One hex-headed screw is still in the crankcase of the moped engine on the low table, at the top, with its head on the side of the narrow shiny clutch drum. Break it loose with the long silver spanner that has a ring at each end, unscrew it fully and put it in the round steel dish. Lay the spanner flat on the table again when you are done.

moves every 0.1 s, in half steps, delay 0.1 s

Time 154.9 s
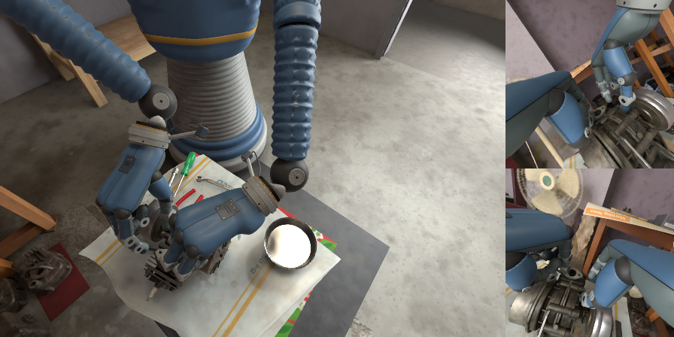C555 R443647302510593465448475418028t526537698i528612700m511570620r481564607e378522382 L461645287452581466566559546000t537431629i531422699m510430620r482435606e522543401

R490486477
R492512483 Li499495501
R497526492
R497530500
R498530504 Li499495501
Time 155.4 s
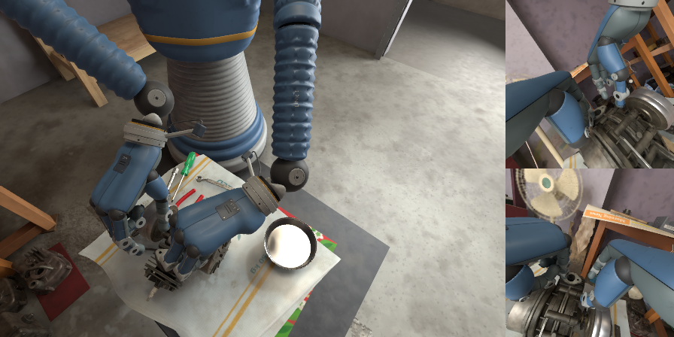C555 R442645300510593465448475418028t526537698i528612700m511570620r481565607e377521382 L461646288452581466566559546000t537430629i531421699m510430620r482435606e522543401

R499524508 Li498494501
R506508518
R510498523
hold
hold
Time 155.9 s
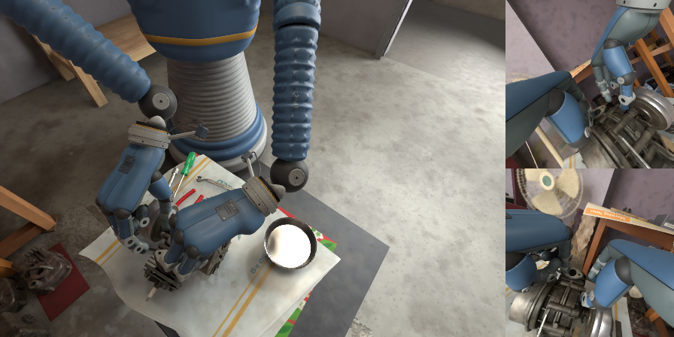C555 R443648302510593465448475418028t526537698i528612700m511570620r481564607e378522382 L461646287452581466566559547000t537430629i531419700m510430620r482435606e522544401

L498530507
R498502501 L497532505
hold
hold
hold
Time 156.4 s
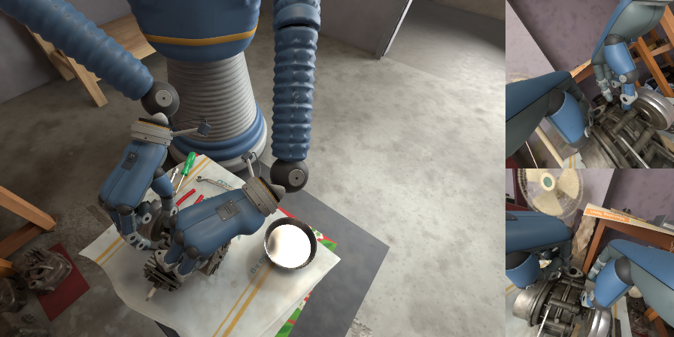C555 R443647304509593465448474418028t526537698i528612700m511570620r481564607e378522382 L461646287452581466566559546000t537430629i531419700m510430620r482435606e522544401

hold
hold
R499504498
Li499497500
hold
R499504498
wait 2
L498528507i499498500
L498526507
L499522508
L499518508
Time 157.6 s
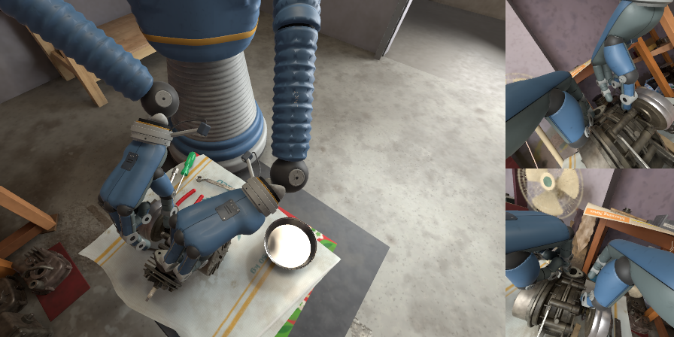C555 R443648303509593465448474418028t526537698i528612700m511570620r481564607e378522382 L461646287452581466566559546000t537430629i531419700m510430620r482435606e522544401

L499514511
L499512511
L499512508
L499508506
L499504506
